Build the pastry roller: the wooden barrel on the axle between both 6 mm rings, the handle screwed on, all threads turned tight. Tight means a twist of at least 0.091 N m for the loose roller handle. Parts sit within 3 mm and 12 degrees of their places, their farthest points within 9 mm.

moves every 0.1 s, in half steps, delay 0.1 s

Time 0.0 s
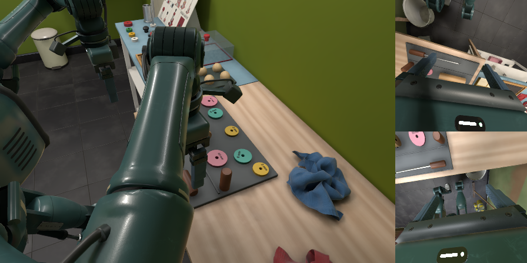C544 R493593327500600500548500412110e485550252 L440600395500600500452500588110e394556453

hold
B500501498
B501505491
B502511482
B504517473
B505521466
B506525459
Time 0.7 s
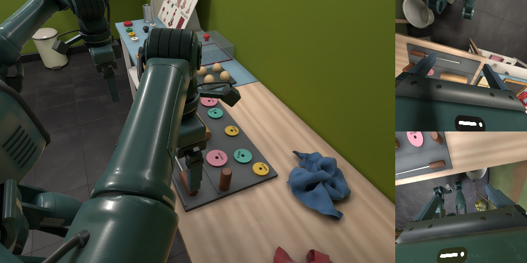C544 R491593325500600500544501410110e480550252 L442600396500600500457500590110e399556456

B507529452
B508532446
B509535443
B510536440
B510537439
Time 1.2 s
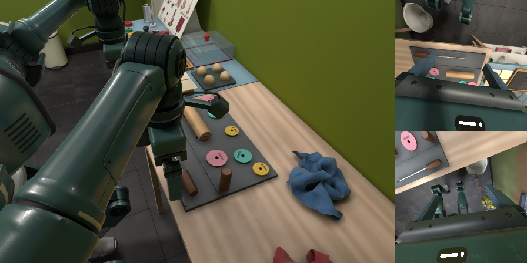C544 R486593322500600500527501404110e461550251 L450600400500600500474500596110e418556466

B510537439
B509536440
B509534442
B508532446
B508529452
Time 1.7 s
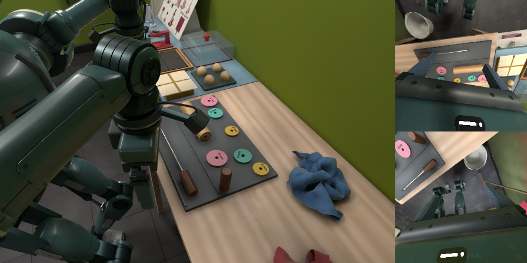C544 R479593318500600500505500400110e439550255 L461600402500600500496500600110e445556474

B506525458
B505521465
B504516473
B503511482
B501505491
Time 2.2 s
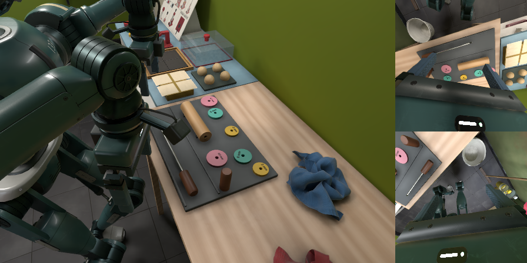C544 R474593317500600500490500401110e425550260 L468600403500600500510500599110e463556476

hold
hold
hold
hold
R500500500500500500460 L521518516500508500470
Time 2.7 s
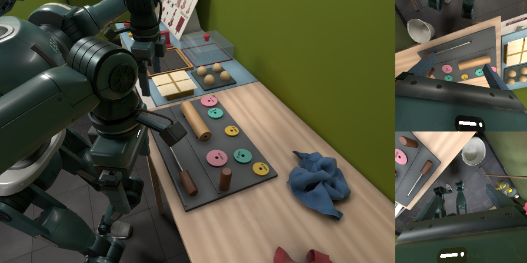C544 R473593317500600501488500401110e423550261 L469600402500600500512500599110e465556476

R500500500500500500460 L543538534500516500500
R501500501500500500460 L560552548500520500500
L567556552500522500500
L571558554500524500500
L571560554499524499500
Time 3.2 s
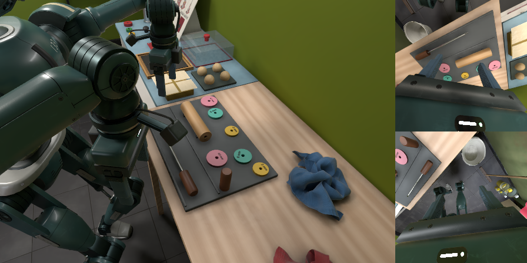C544 R473593317500600501488501401077e423550261 L480610411499600500525500597080e463565483

L569560555500524497500
L569558555501526499500
L570558553501526499500e490522515
L570560553500524500500e496520507
L571560554499524499500e497522506
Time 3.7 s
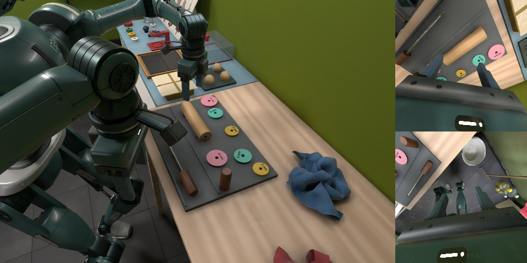C544 R473593317500600501488501401065e423550261 L499626426500600500547500588080e459574490

L570558553500524497500
L557548545501520499500
L543536534500516500500
L525520518
hold
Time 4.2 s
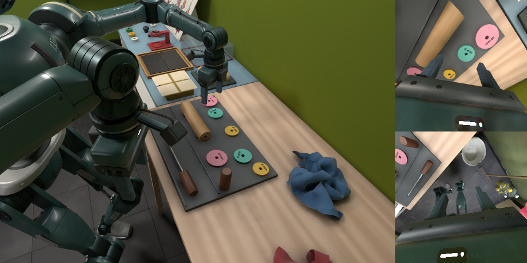C544 R473593317500600501488501401065e423550261 L514639439499600500563501578080e460579489

hold
hold
hold
hold
R501502501500502500500
R508508506500506500500e511508506
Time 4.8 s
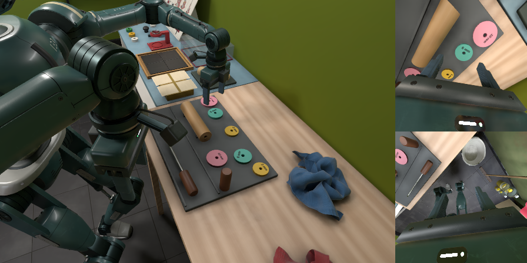C544 R473593317500600501488501401065e423550261 L516640440500600500563500577080e460579489

R519518515497514500500e527514511
R529528525497520500500e539516518
R536536535497526500500e550522524
R540546542500532500500e557534528
R544558552500536500500e564548533
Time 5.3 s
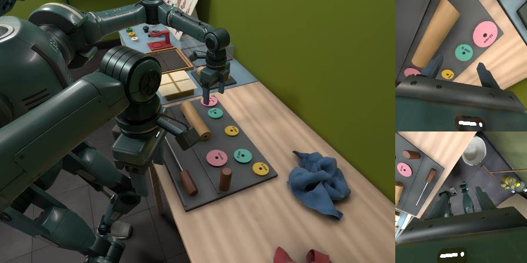C544 R480600323500600499471499404065e431553264 L515640440500600500563500577080e460580489

R542566562503540500500e567560538
R539572573506542500500e564572541
R534576579508544503500e560576548
R525578581510546504500e550580546
R518576582511546506500e543586548
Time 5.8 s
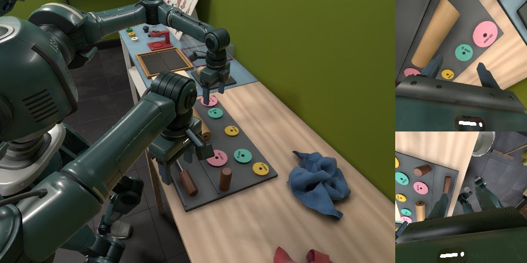C544 R490618341497600504438501422065e448570275 L515640440500600500563500577080e460580489

R509572579513544507500e533586549
R504566574511540509500e522582543
R500554564510536507500e513568537
R496544551508528506500e506556527
R498528535507520504500e502540520
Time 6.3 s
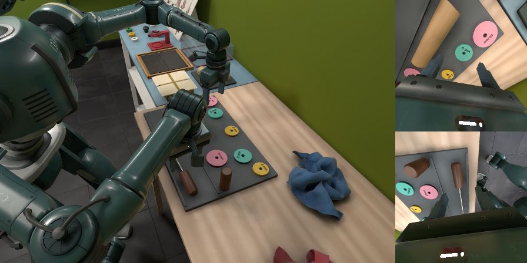C544 R491635360493599515413501450065e456591287 L516640440500600500563500577080e460580489

R498518521504512504500
hold
R499502501
R499500499500500500500
R500500500
R500502500500500500483 L500504500500502500493
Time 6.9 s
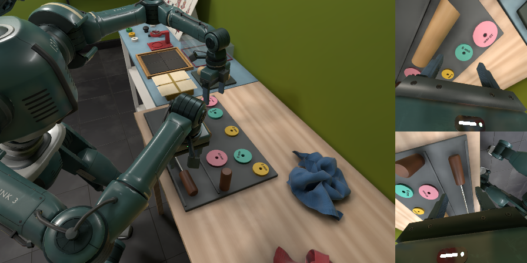C544 R491638364491598518410500457065e457596290 L515640440500600500563500577080e460580489

R501524499500502500500 L507526504
R503552494 L514552509501500499500
R504566496500502500500 L514566506e504520493
R503564497500502500500 L508566503e504520493
R499560499 L504562502e503520494
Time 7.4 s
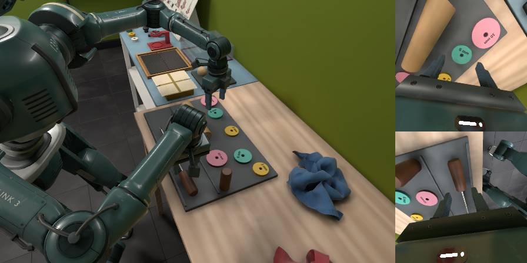C544 R492647364491598518409500458048e456600290 L518649441500600500564500577073e461583488

R499554499 L501556501e502522496
R500530500 L500534500e502512496
R500510500 Le501502499
L500500500
R500500500500500500470 L500498500500500500478
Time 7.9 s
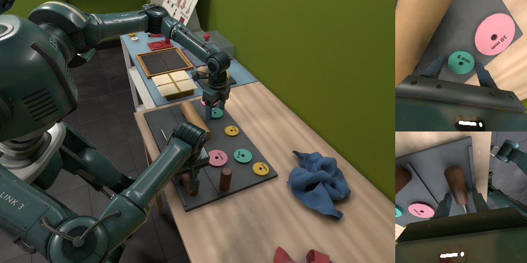C544 R491658363492598518409500459048e454605291 L518660441500600500564500577073e462587487

hold
R500498500 L500498500
hold
hold
hold
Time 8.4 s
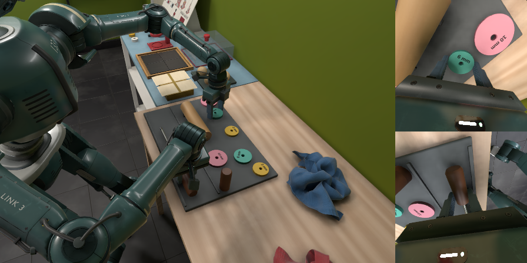C544 R491658363491598518409500459030e454605291 L518660441500600500564500577058e462587487

hold
L500500500499500499490
hold
L500500500500500500500
hold
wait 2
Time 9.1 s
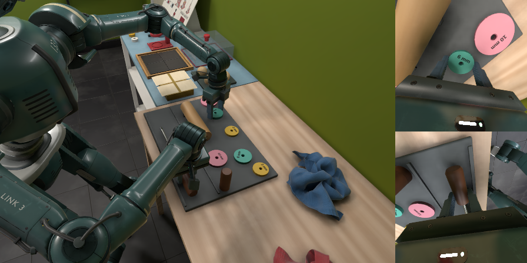C544 R492658363492598518409500459029e454605291 L518660441500600500564500577058e462587487

R501486501502502496500 L501470499500510492500
R503472500504502490500 L501442499500520483500
R503460500506504486500 L499442493501524477500
R504456499505504485500 L496460487501526475500
R506458497505504485500 L495476483501528475500
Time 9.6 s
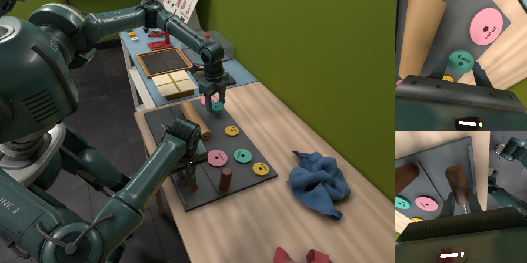C544 R492652364499598521408508461029e453604288 L518651440513599500573491567058e458583491

R506464494506504483500 L493482481501530475500
R503474492506504483500 L492486480501530475500
R503480489505504482500 L492488480501528475500
R503486489505504482500 L492488480501528475500
R503490489506504483500 L493488481499528473500
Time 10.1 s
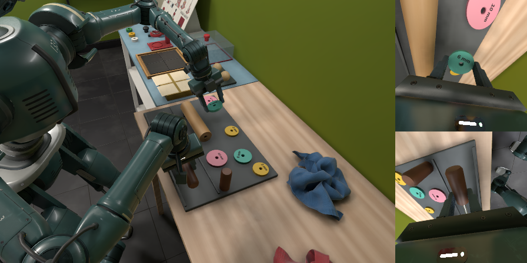C544 R493644361516596525410524465029e451601282 L516646435535593494584471546058e452583496

R503492486506506483500 L493488481499528473500
R505492487507504482500 L492488480501528475500e480498514
R505492487506504480500 L492486480502528473500e478496515
R503494486505504482500 L493484479501530472500
R503494486506504483500 L492488480501530475500
